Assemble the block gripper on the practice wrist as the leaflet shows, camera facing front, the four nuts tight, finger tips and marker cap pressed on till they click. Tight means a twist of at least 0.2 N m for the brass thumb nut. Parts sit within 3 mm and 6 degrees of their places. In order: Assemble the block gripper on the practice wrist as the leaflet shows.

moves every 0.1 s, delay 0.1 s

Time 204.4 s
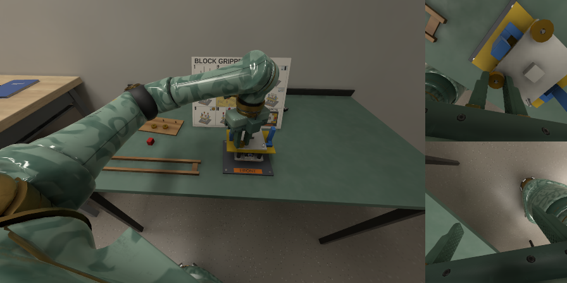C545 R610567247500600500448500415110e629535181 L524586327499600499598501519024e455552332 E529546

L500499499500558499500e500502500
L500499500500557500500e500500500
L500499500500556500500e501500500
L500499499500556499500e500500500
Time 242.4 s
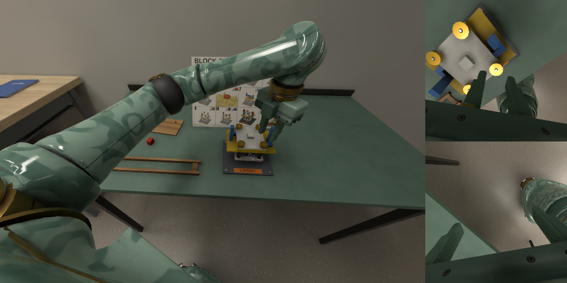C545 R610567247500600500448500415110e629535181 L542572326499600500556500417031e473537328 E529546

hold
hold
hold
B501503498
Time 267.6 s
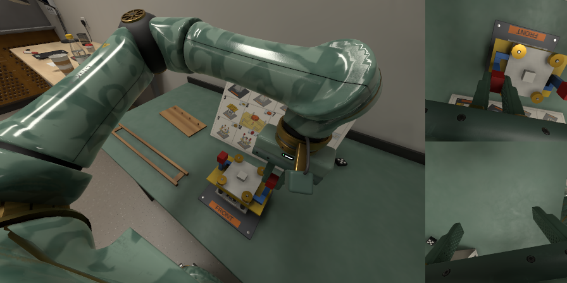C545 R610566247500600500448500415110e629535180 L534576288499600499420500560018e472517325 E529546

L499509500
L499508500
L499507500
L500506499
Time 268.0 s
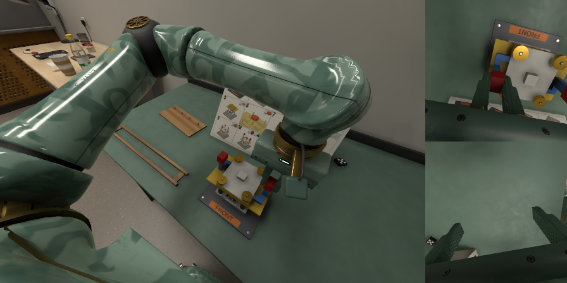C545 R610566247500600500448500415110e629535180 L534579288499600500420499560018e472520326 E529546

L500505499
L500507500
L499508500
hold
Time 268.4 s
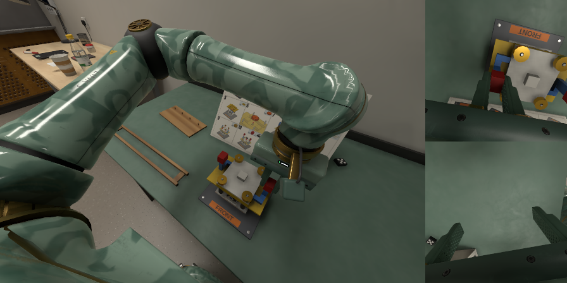C545 R610566247500600500448500415110e629535181 L534580288499600500420500560018e472520326 E529546

hold
L499501499
L499496499
L499495499
hold
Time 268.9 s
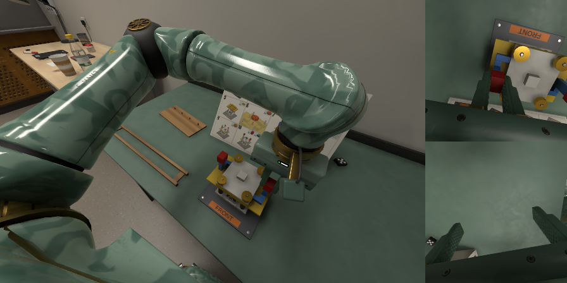C545 R610566246500600500448500415110e628535180 L534580288499600500420500560018e472519325 E529546

hold
hold
L500497499500500501511
hold
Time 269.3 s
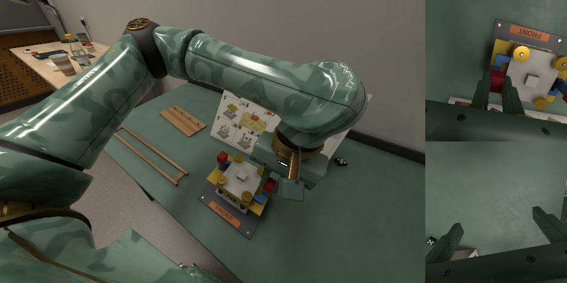C545 R610566247500600500448500415110e628535180 L534580288500600500420500560020e472519325 E529546

hold
L499499500
R500501504500501500460 L499498500
R502506522501507501460 L499487500
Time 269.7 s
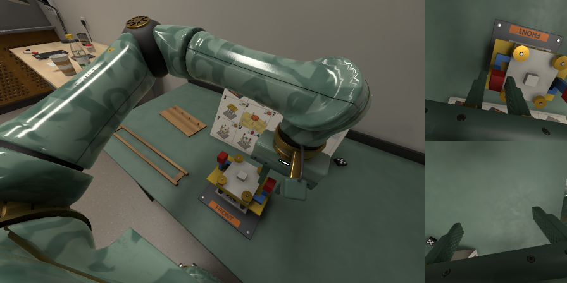C545 R610567247500600500447500415095e629535181 L534579288499600500420499560029e472519325 E529546

R505512541501513502460 L497476501500501500500e495489498
R506516551501516502479 L481477511500508500500
R506516554502516501500 L463483520500515500500
R505515554503516501500 L452489524500518500500
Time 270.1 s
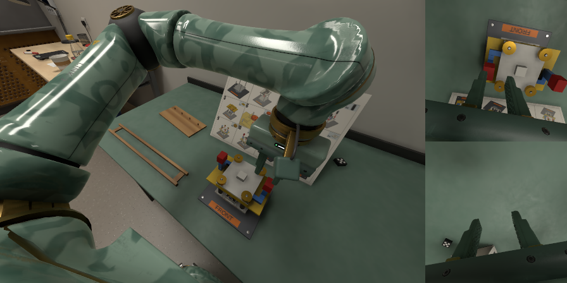C545 R612572264497600501432499426049e630536193 L528571291499600500425500566029e467516326 E529546

R505515553503517501500 L451493525500518500500
R506516553503517501500 L452496525500518501500
R506517553503516501500 L452497525500518501500e446517503
R506518553503517501500 L450498526500519501500
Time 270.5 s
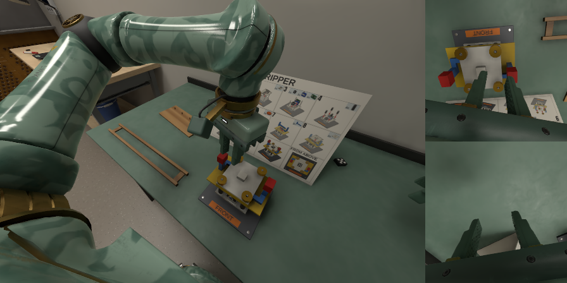C545 R616580290496600505415499447049e628540217 L506567303500600499448501585029e438521330 E529546

R506519552503517501500 L450499526500518501500
R507521551504516500500 L451499525501518501500
R507523551504517500500 L451499525501519501500
R506526550504517500500 L450499526500519501500
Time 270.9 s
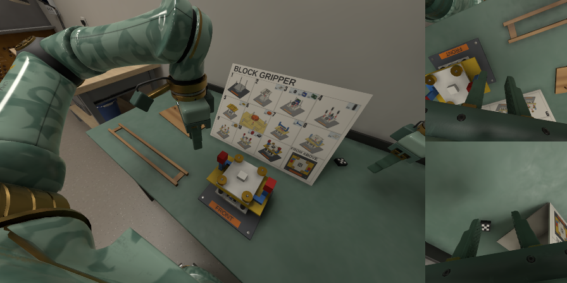C545 R618588309496600508406499466049e623543230 L488567313501600500469501595029e420526327 E529546

R506528546504516500500 L451499526500518501500
R505527535504516499500 L451500525501518501500
R504522525504516499500 L453500524501518501500
R502512513503510499500 L459500520500519501500
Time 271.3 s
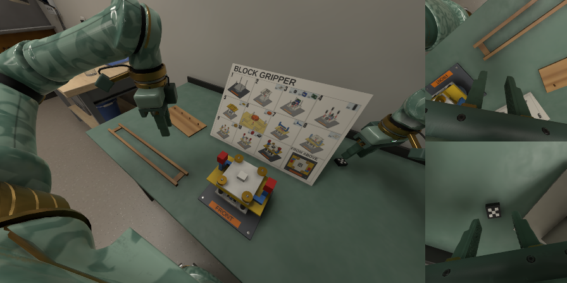C545 R620600326498599512401499490049e612548246 L467566324501600499496501600029e400532317 E529546

L469500516500517501500
R501500500501501499500 L483500509501511501500
hold
hold
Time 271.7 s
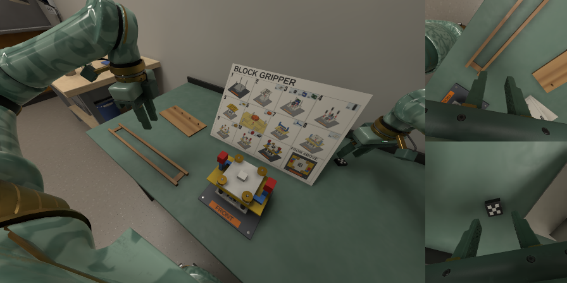C545 R621602328499599514400500496049e610549248 L457566329501600500516500599029e391535310 E529546

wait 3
R500499500
R500498500
R499498500
hold
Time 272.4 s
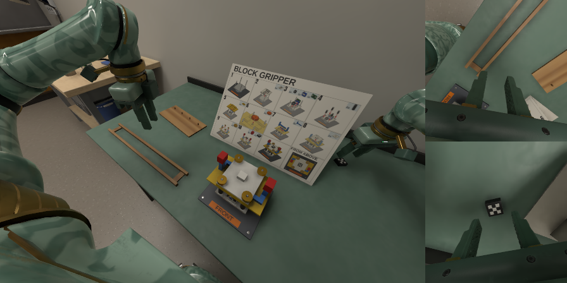C545 R621602328499599514400500496049e610549248 L457566329500600500516500599029e391535310 E529546

hold
hold
R501516499
R501531499500500501500
R501528499
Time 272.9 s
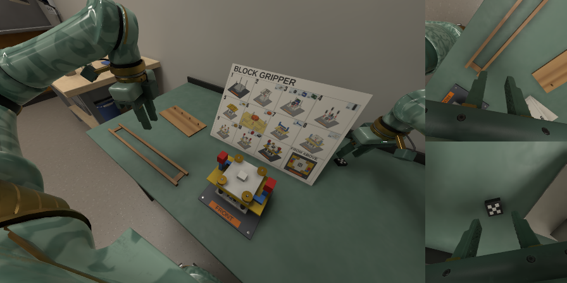C545 R621606328499599514400500496049e610553249 L457566329500600500516500599029e391535310 E529546

R501514499
R500504499 L499499499
hold
hold
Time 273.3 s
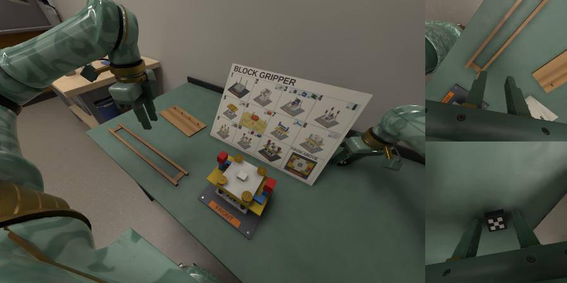C545 R621612328498599514400499496049e609555249 L457566329500600500516500599029e391535310 E529546

R500500500500500500460
R500499500500500500460
R499499500500500500460
hold
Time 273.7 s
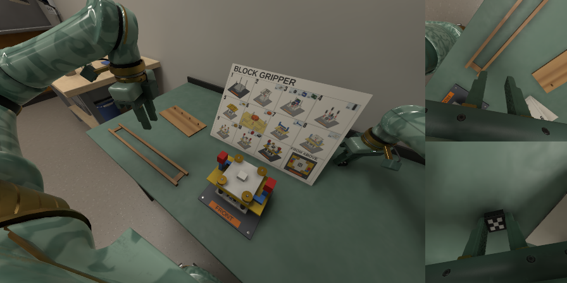C545 R621612328498599514400499496028e609554249 L457566329500600500516500599029e391535310 E529546

R500496499
R500477499
R500458498500499500500
R498450488500496500500
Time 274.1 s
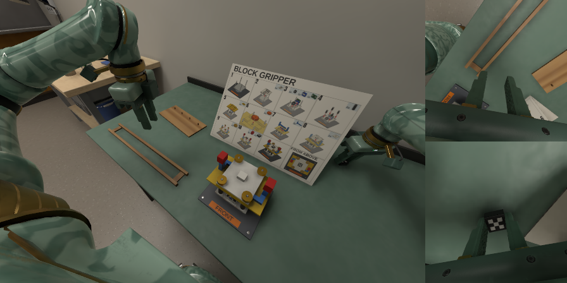C545 R621609328498599514400499496028e609553248 L457566329500600500516500599029e391535310 E529546

R495453477500492500500e520478478
R490456471500490500500
R483459469499490501500
R475463470498490501500
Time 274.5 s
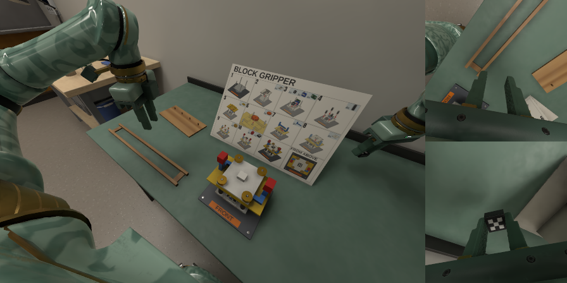C545 R618587319498599515401500485028e619542238 L457567330500600500516500599029e391535310 E529546

R470466472498490501500
R465470473499490500500
R460474474499490500500
R456478476499490501500
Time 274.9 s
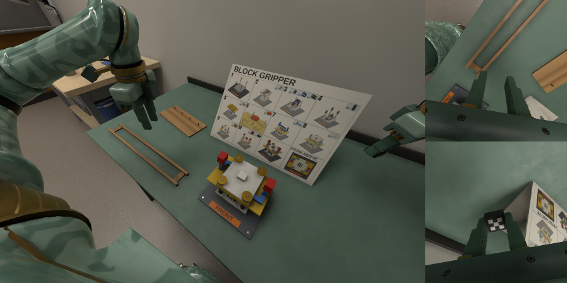C545 R605572307496599515404500471028e623535230 L457567330500600500516500599029e391535310 E529546

R454481478499490501500
R451485479499490501500
R450488481499490501500
R449491484499490501500
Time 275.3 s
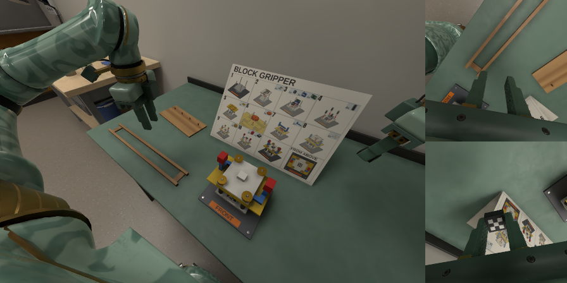C545 R585565298494599513410500457028e622529230 L457567330500600500516500599029e391535310 E529546

R447493486499490501500
R446496488499490501500
R446498491500490501500
R446501493500490501500
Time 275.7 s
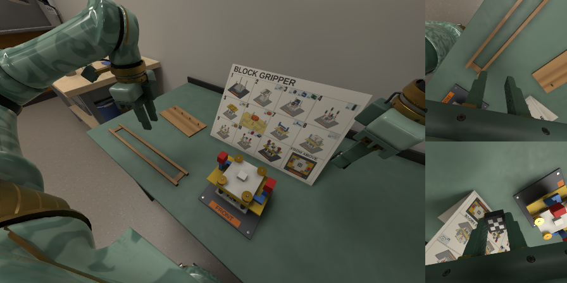C545 R566563293492599512416499446028e618526236 L457567330500600500516500599029e391535310 E529546

R446503496500490501500e476497531
R446506499500490500500e472501534
R447509503500490500500
R449512508500490501500
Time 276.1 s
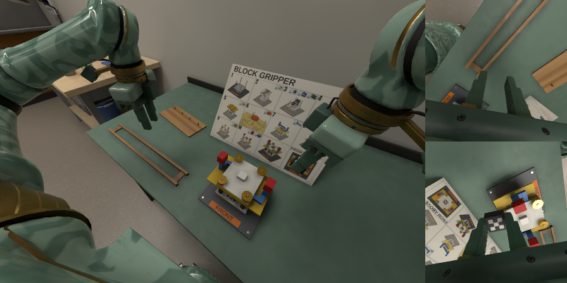C545 R540564292490599510426499433028e605524252 L457567330500600500516500599029e391535310 E529546

R452514512500490501500
R461514514500490501500
R473514513501491501500
R487521508501494501500e490524510
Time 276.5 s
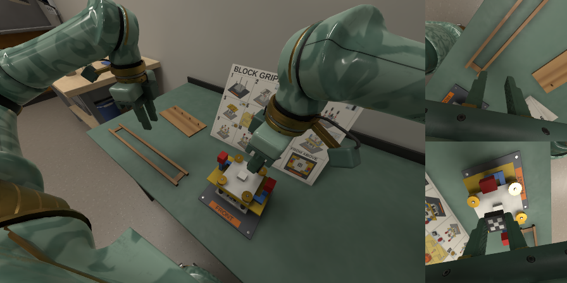C545 R522570297488599508436498423028e592528263 L457567330500600500516500599029e391535310 E529546

R497528503
R500520500
R500507500
hold
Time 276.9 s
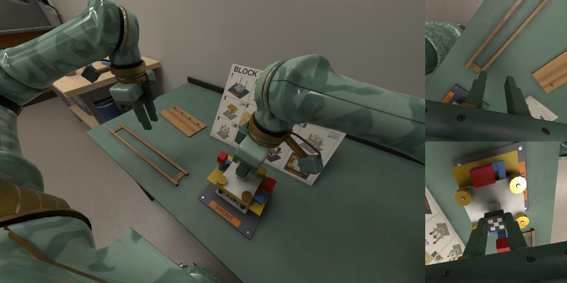C545 R520579298487599508439498421028e592536264 L457567330500600500516500599029e391535310 E529546

hold
R501506499
R501512499
R501511499
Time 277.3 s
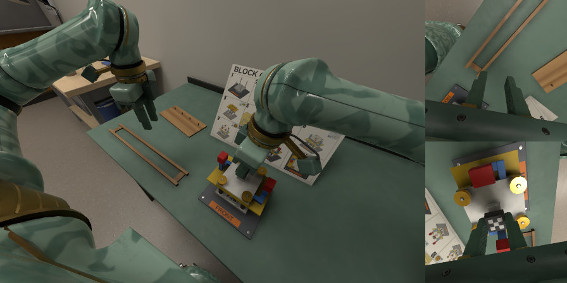C545 R520581298487599508439499421028e592537264 L457567330500600500516500599029e391535310 E529546

R501506499
R500504499
R500505499
R500505500
